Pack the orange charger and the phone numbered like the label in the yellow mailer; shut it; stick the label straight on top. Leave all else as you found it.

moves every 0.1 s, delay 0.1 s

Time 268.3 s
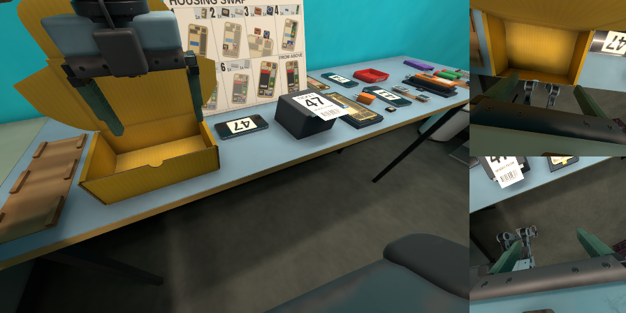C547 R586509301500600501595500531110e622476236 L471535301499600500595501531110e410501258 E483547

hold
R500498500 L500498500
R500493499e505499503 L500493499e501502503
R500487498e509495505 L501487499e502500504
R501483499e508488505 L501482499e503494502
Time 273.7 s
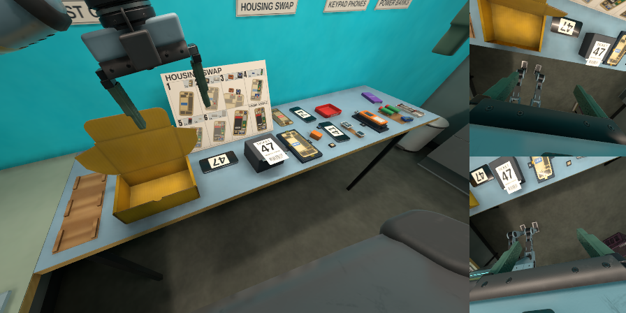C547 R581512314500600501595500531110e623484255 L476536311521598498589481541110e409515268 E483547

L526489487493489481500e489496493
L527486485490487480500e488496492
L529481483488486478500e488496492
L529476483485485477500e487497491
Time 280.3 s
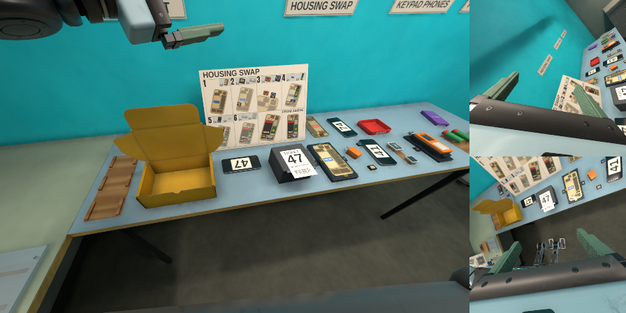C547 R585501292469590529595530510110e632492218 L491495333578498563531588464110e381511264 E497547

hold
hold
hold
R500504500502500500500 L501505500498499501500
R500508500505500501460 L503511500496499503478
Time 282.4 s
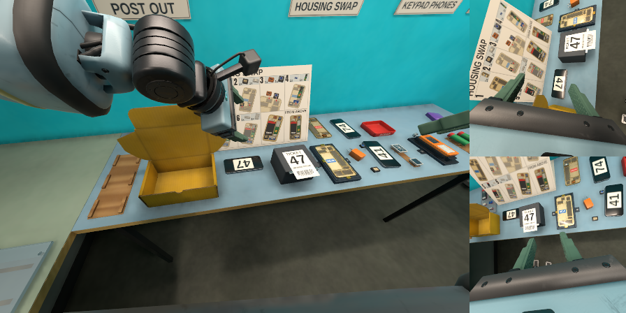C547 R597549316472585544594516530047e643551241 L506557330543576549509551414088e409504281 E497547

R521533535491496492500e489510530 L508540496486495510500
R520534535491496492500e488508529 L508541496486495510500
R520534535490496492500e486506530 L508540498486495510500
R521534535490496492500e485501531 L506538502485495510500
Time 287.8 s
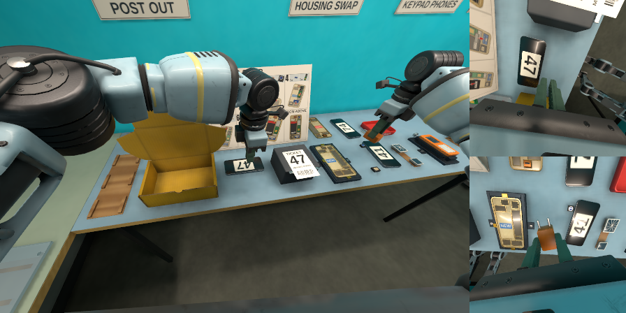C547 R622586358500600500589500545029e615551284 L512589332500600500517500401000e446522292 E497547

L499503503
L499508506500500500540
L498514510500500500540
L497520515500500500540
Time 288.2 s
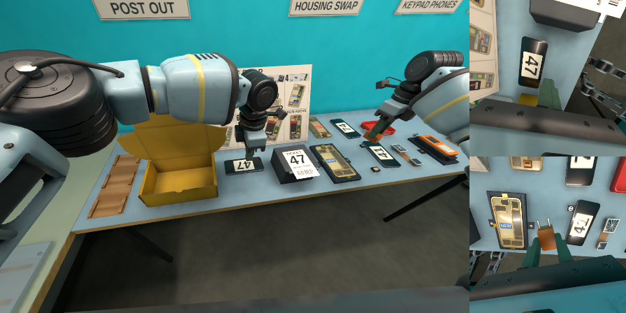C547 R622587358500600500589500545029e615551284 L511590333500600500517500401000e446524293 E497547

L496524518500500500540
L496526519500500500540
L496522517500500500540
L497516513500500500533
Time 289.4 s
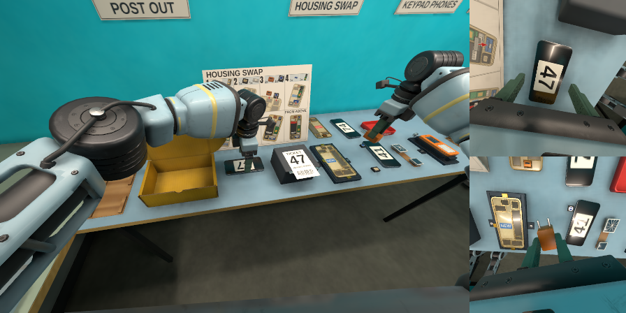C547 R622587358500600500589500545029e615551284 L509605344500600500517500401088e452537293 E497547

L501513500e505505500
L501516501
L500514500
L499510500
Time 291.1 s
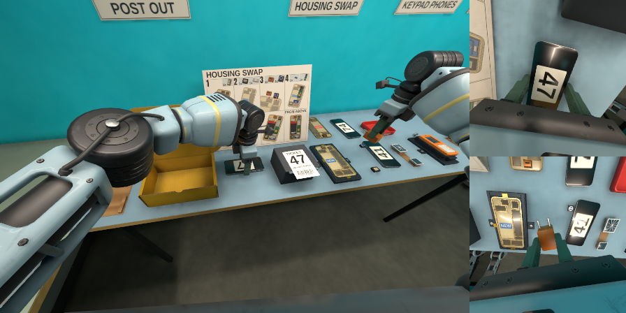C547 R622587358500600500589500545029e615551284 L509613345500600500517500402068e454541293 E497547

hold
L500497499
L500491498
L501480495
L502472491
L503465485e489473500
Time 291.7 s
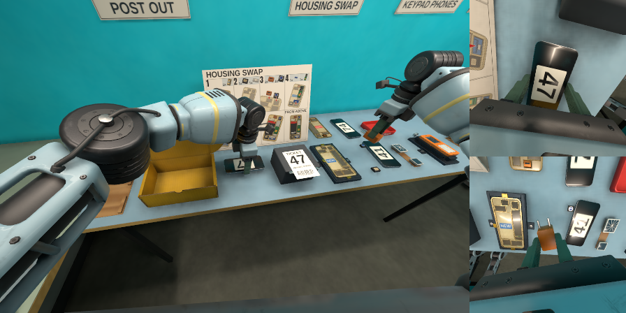C547 R622587358500600500589500545029e615551284 L510607343500600500517500402068e451536293 E497547

L504462480e487468498
L504464477
L504469477500500500500
L504477482
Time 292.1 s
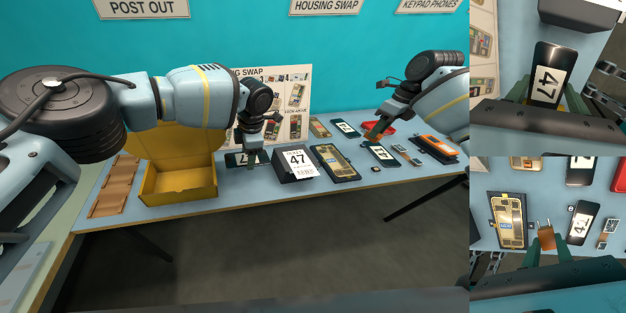C547 R622586358500600500589500545029e615551284 L511592334500600500517500402068e446523293 E497547

L502486489
L501493494
hold
hold
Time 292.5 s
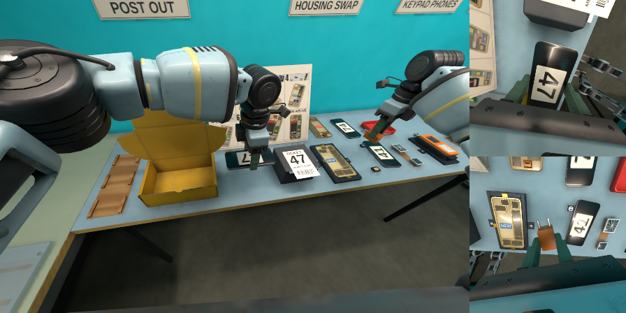C547 R622586358500600500589500545029e615551284 L512586329500600500517500401068e445521292 E497547

hold
B498502500
B494508500
B488516500
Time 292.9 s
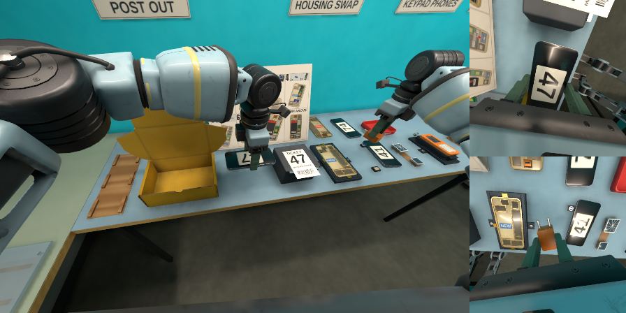C547 R622587358500600500589500545029e615551283 L512587329500600500517500402068e444521292 E497547

B482523500
B477528500
B476529500
B477528500
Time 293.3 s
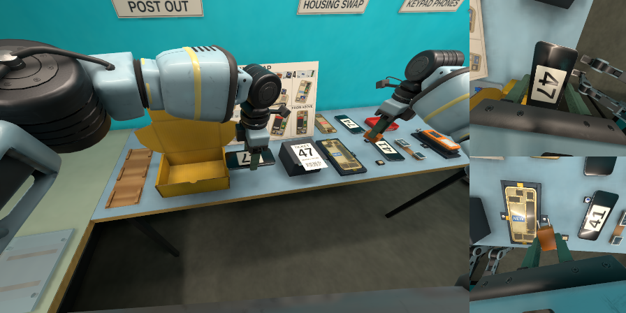C547 R622586358500600500589500545029e616551284 L512586329500600500517500402068e445521292 E497547

L501500501 B480525500
B485519500
B492511500
hold
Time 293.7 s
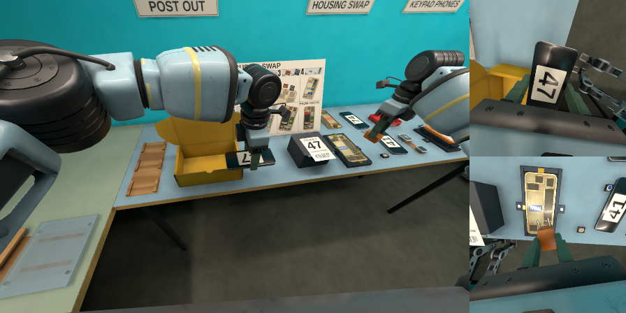C547 R622586358500600500589500545029e617551285 L512586329500600500517500401068e446521293 E497547

hold
hold
hold
hold
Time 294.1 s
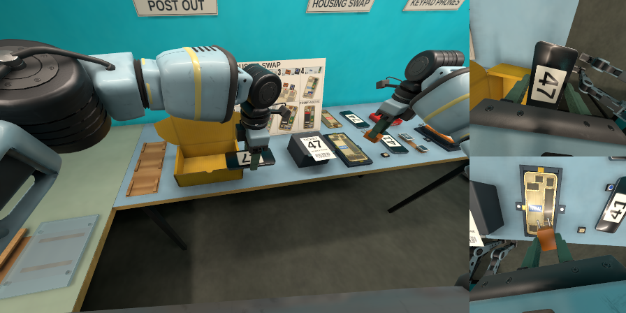C547 R622586358500600500589500545029e615551283 L512586329500600500517500402068e445521292 E497547

hold
hold
R494500499 L494500501
R486499498500501499500 L486500502
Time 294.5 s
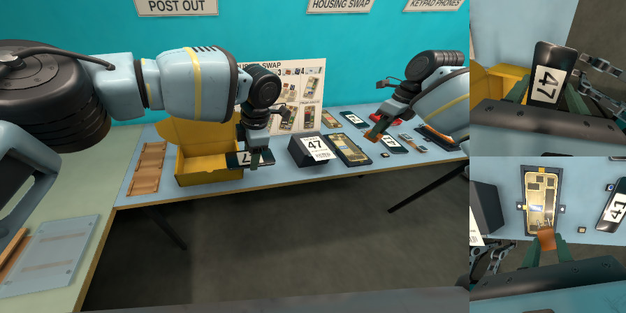C547 R621586358500600500589500545029e615552283 L511587329500600500517500401068e444521292 E497547

R475499496500503499500 L474501505
R465500495500503499500e502506497 L465502507
R456500494501504498500e503501498 L455502509
R450499493501505498500e502496499 L451502510
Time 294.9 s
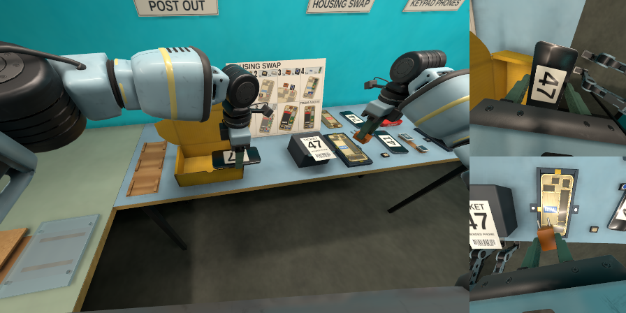C547 R606586356503600501591497540029e616554282 L496587332500600500517500402068e431521292 E497547

R447499491500505499500e499491503 L453502509
R447499492500504499500e495488506 L460502507
R448499493500504499500e491490508 L472501505
R447500492500505498500e487489511 L483501503
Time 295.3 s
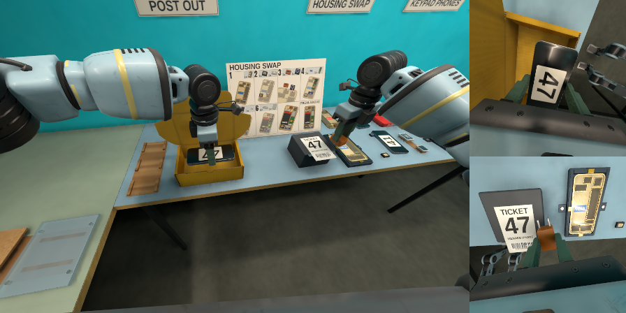C547 R583586352506600502594494534029e614550285 L479588336500600500517500401068e418521290 E497547

R448500492500505498500e483492513 L492500502
R448499493501504498500e480489515
R447500493501504498500e476491516
R447499493501505498500e473489516
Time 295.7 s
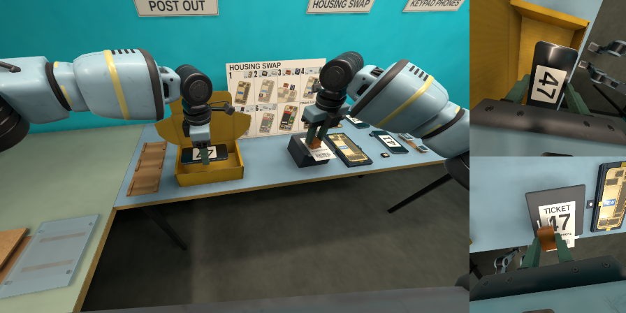C547 R563586349509600502596491528029e608546289 L477589336500600500517500402068e416521290 E497547

R448499492500505499500e470491516
R449499492500505499500e468494515
R452499493501504498500e467489514
R457499494501503498500e468489512
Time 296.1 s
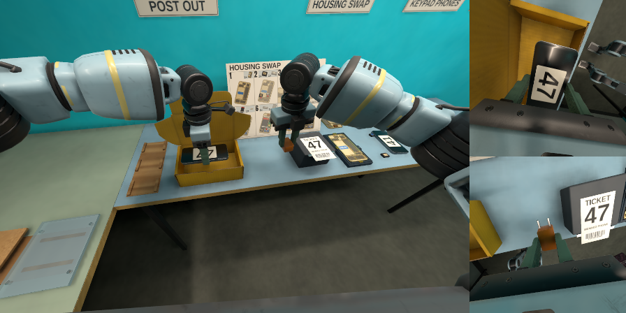C547 R539586346512599502597488521029e595543296 L477589336500600500517500402068e416521290 E497547

R468499495500503499500e475495508
R478500497e482498505
R489500499500501500500
hold
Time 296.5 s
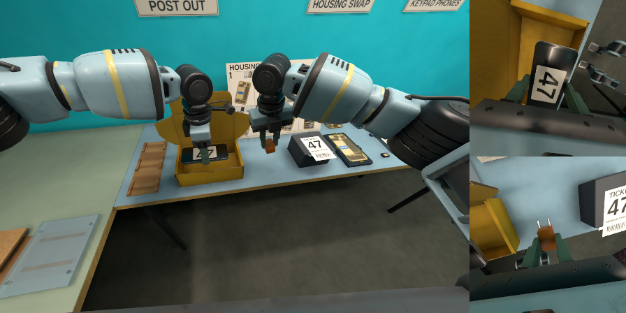C547 R527586344514599502598486517029e583540300 L477588336500600500517500402068e416521290 E497547

R500500500
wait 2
L499504502
L498510504
L497520507
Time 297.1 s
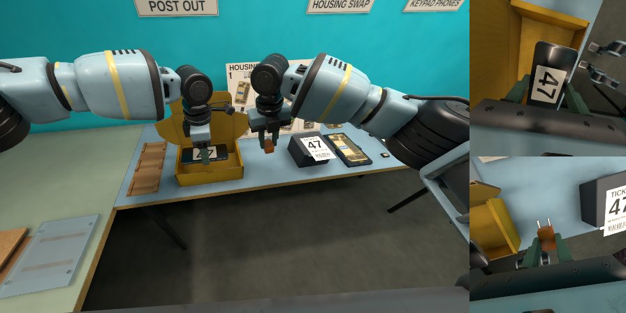C547 R526586344514599502598486517029e583540300 L477589337500600500517500401068e416522290 E497547

L497527508e504514504
L496531505e503513503
L495530503
L496527500
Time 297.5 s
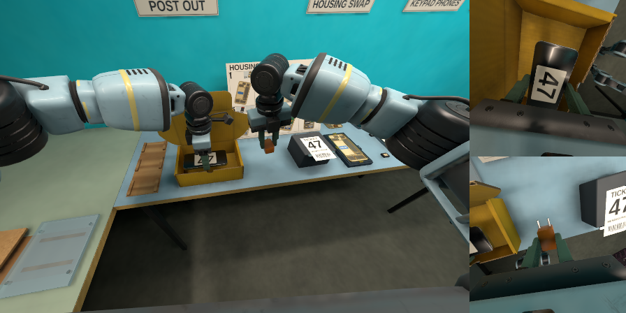C547 R526585344514599502598486517029e583539300 L475602339500600500517500401068e418529291 E497547

L497521500
L498515500
L499511500
L499507499
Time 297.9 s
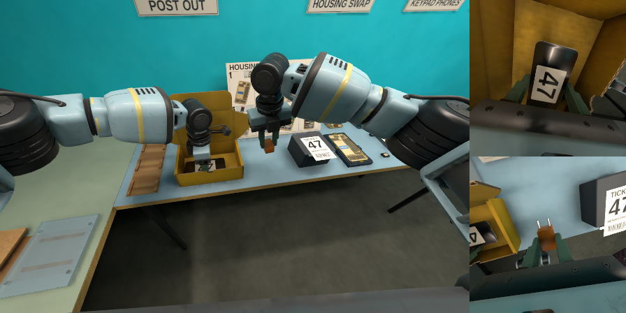C547 R526585344514599502598486517029e583539300 L474611340500600500517500401068e417534292 E497547

L500503500500500500510
L500501500500500500505
hold
hold
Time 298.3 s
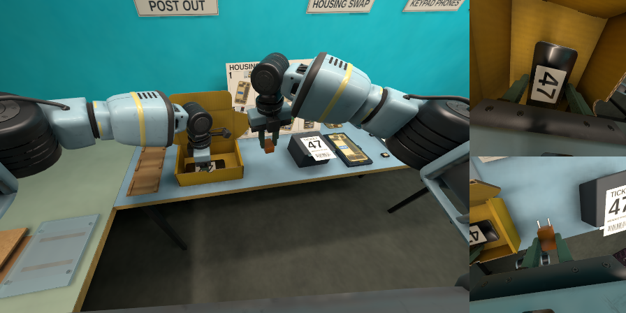C547 R527585344514599502598486517029e583539300 L474612340500600501517501402073e417534292 E497547

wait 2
L499499500
L500494500
L501485499
L501477498e498486498
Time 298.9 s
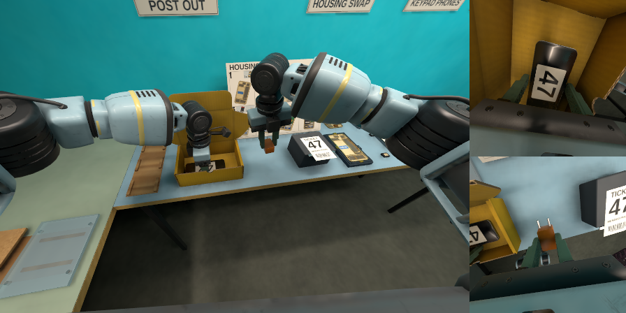C547 R527585344514599502598486517029e583539300 L474609339500600500517500402073e417532292 E497547

L499468497500500499500e494479496
L496462495500500498460
R499500500 L488460494500500496460
R497500500 L480462493501500493460
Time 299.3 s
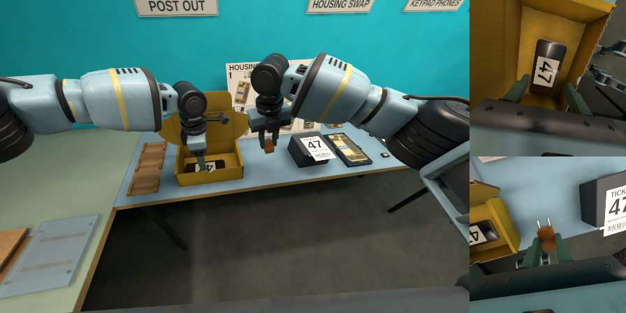C547 R526586344514599502598486517029e583540300 L471593337503600501517500402056e411524289 E497547

R489500499 L470466492502500490470e456487478
R480501499 L463469491502500487500e449493472
R468501499 L460470491501500486500e450499469
R458501499 L460471492502500487500e455502468
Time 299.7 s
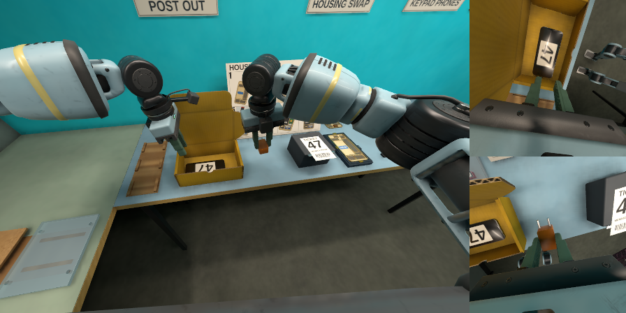C547 R518586343514599502598486517029e575540301 L457579334521598504517500402026e390520277 E497547

R452501499501500500500 L461473496502500487500e461506469
R451502499 L461476502502500486500e469508473
R457503499 L464482512502500487500
R467501499 L468486522502500487500
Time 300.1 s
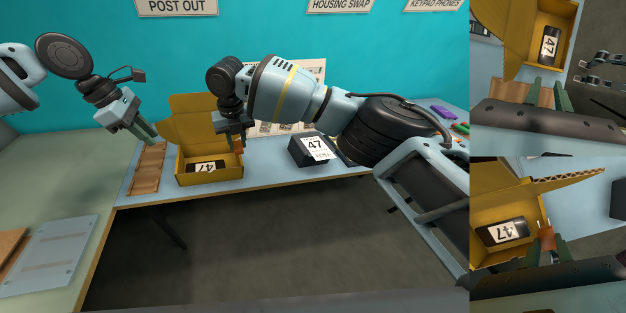C547 R498587343514599502598486517029e556539302 L440568335541591508517500402026e376523265 E497547

R479500500 L476492529502500488500
R489501500 L483497533502500489500
L492500529501500491500
R500500500 L498502521501500494500
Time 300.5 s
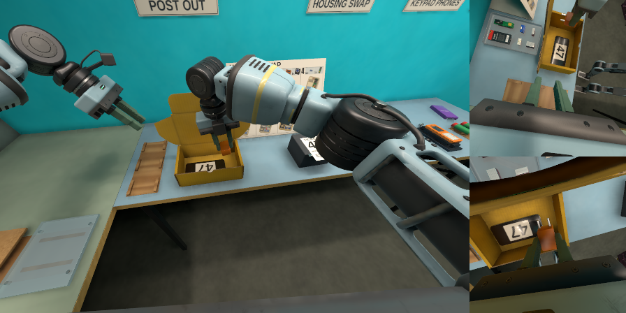C547 R491587342514599503598486517029e549539301 L432565347556583509517500401026e379529269 E497547

L500501512501500497500
L500500505
hold
hold
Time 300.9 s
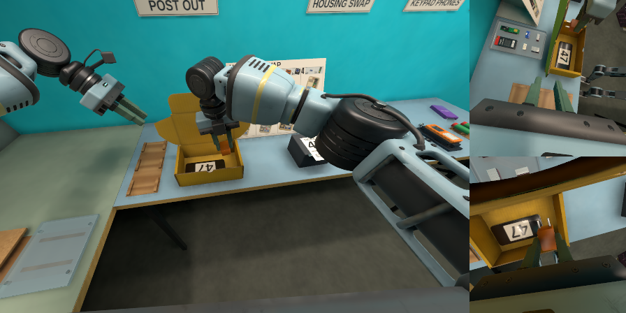C547 R491587342514599503598486517029e549539301 L431566351558581510517500401026e380530271 E497547

R501505502
R501512503
R502522504
R502528505
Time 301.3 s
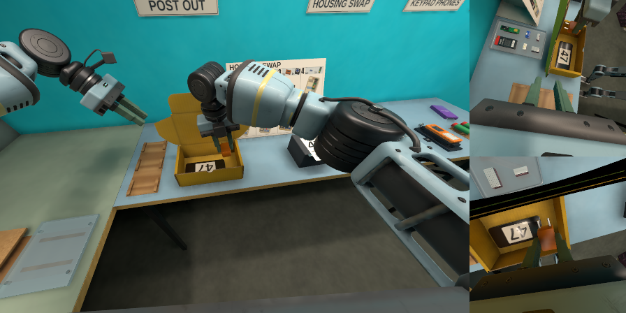C547 R492592344514599503598486517029e549542301 L431566351558581510517500401026e380530271 E497547

R504530505
R504527503e501511500
R505522502
R505517501
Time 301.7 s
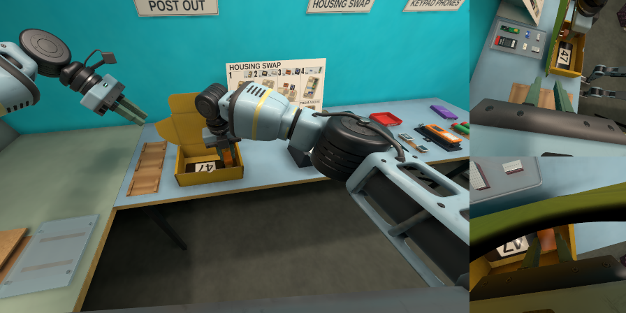C547 R493603345514599503598486517029e550547301 L431566351558581510517500401026e380530271 E497547

R504514500
R501510500
R500507500
R500504500500500500510
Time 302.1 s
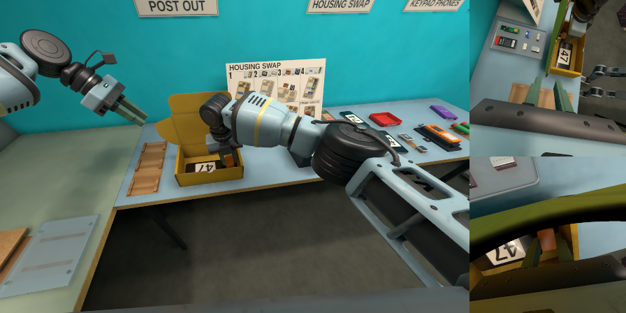C547 R494609345514599503598486517029e551550301 L431566351558581510517500401026e380530271 E497547

R500504500500500500506
hold
hold
hold
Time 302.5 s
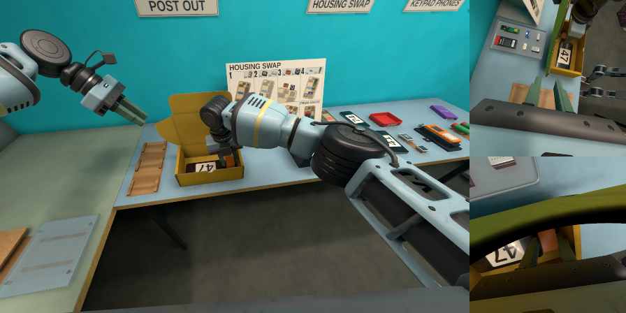C547 R495610345514599503598486517035e551551301 L431566351558581510517500401026e380530271 E497547

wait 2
R499497500
R499493500
R498485499
R497478497500499500491
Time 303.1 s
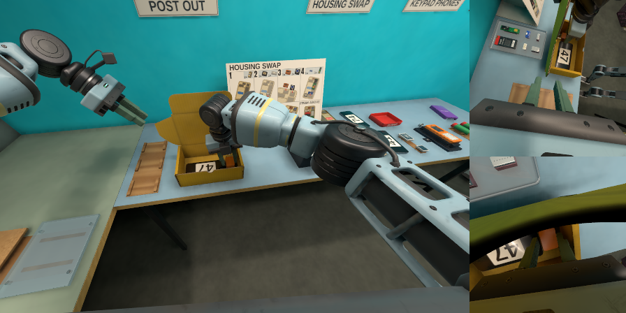C547 R494607345514599503598486517035e551549301 L431566351558581510517500401026e380530271 E497547

R498472496500497501500
R501469496500495502500
R505471496501492504500e519483503
R510475498502488505500
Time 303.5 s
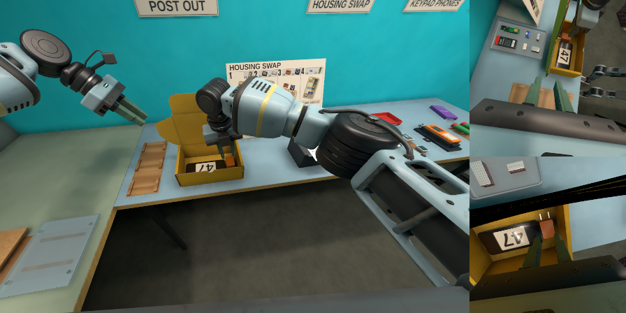C547 R494595344511599504597488523026e555543302 L431566351558581510517500401026e380530271 E497547

R513480500503485506500
R514483501503484507500
R515484501503484507500
R515484501503483507500
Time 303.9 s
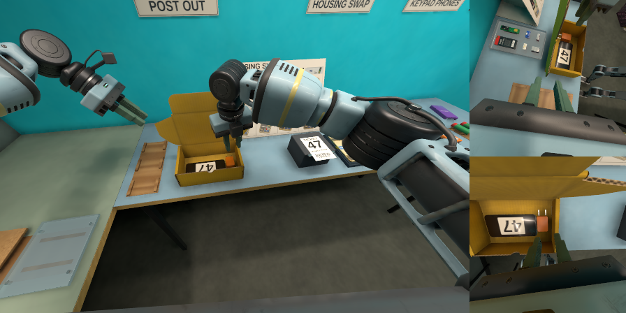C547 R500586344500600510590496544026e569540302 L431566351558581510517500401026e380530271 E497547

R515484501502483507500
R515484501502484507500
R515484500503484507500
R514484500503483507500
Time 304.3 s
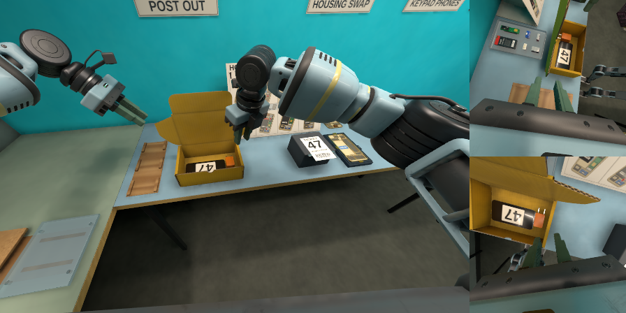C547 R506579344486598512576502565026e582540300 L431566351558581510517500401026e380530271 E497547

R514485500503483507500
R515485501503483507500
R514486504503484507500
R512488507503484507500e516499494
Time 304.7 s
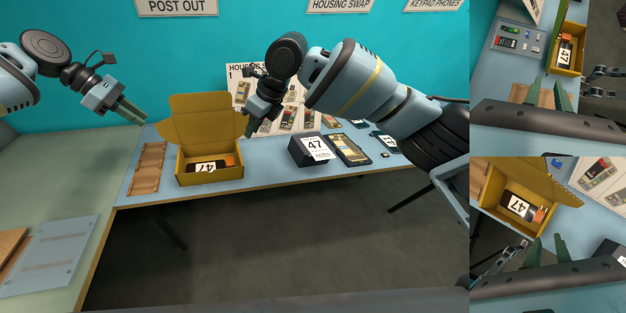C547 R512573344474596512559506581026e589541298 L431566351558581510517500401026e380530271 E497547

R511491512502483507500
R510493516503483507500
R509496518503483507500
R508496519503484507500
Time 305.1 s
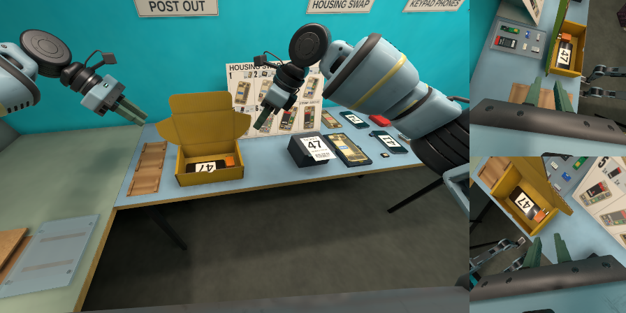C547 R517568349461592508535507593026e594542297 L431566351558581510517500401026e380530271 E497547

R506497519503484507500
R504498519503483507500
R501499520503483507500
R498500519503484507500
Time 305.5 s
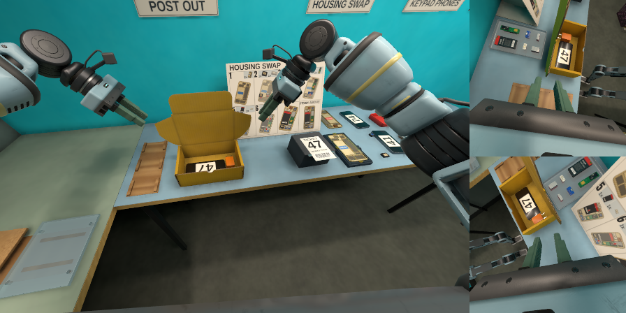C547 R520567359449586499507505600026e587543299 L431566351558581510517500401026e380530271 E497547

R495501517503486506500 L500500500
R494501515503488505500
R495501511503491504500
R497501506502495502500
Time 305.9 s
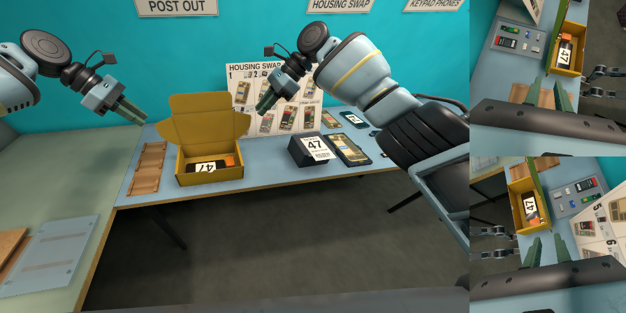C547 R518567366443582491486501599026e576541301 L432566351558581510517500401026e380530271 E497547

R499501503501498501500
hold
hold
R498503500 L503501500
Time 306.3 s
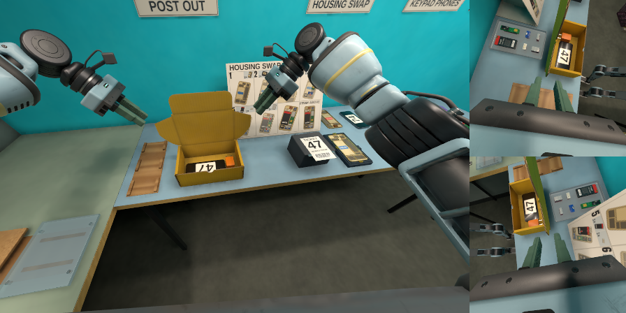C547 R517567367442581490482500598026e575541302 L432566351558581510517500401026e380530271 E497547

R496507499500500500494 L506504501500500500494
R492513499 L511508502
R489517499 L514512502e504500505
R489517498 L515515502
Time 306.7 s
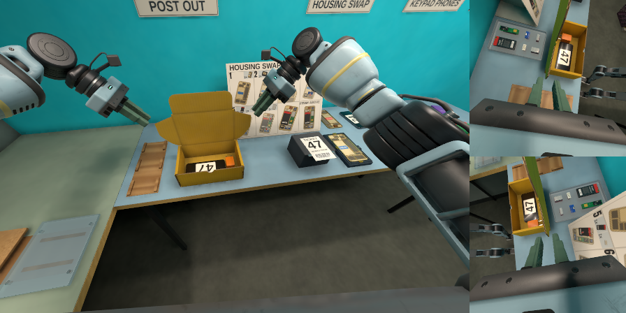C547 R515572367442581490482500598020e574544302 L435569351558581510517500401020e382531272 E497547

R491513498500501500492 L513516502500500500492
R494508499 L510513501
R497504500500500500495 L506507501500500500495
R498502500 L503504501
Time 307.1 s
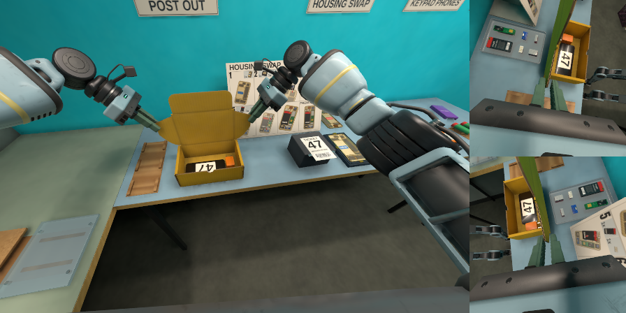C547 R511576366442581490483500599006e573546301 L440574352558581509517500401006e383532274 E497547

R498502499500500500497 L501503500500499500497
L500502500
hold
hold
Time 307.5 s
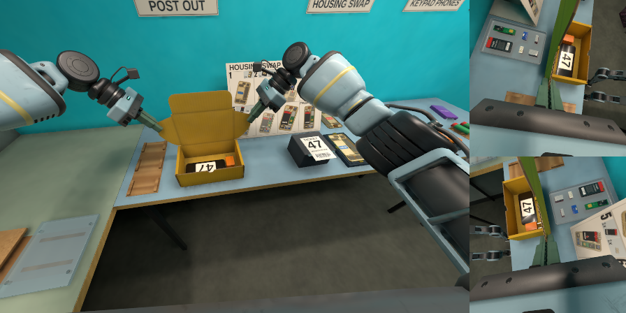C547 R511577366442581490483500599002e573546302 L441575352558581510518500402002e383533274 E497547

R499501499500502500500 L501501499500499500500
R499501498500504500500 L501501498500496500500
R499502496499508500500e517504497 L502501496500492500500
R499502495499512500500 L502501495500488500500
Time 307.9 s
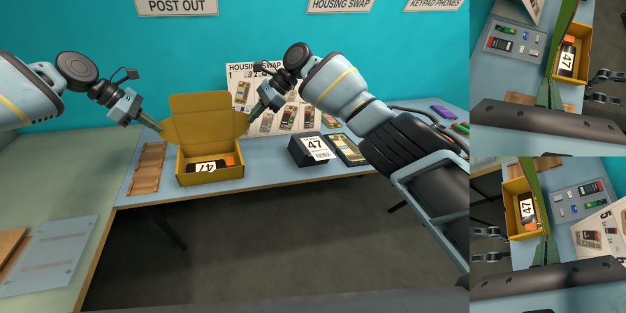C547 R511577365441581493488500599002e578548301 L441575352557581513522500403002e381532272 E497547

R499502493500516500500 L503501494500485500500
R498502492500518499500 L504501493500483500500
R498502492499518499500 L505501493499482500500e491489487
R497502492499518499500 L505501493499482500500
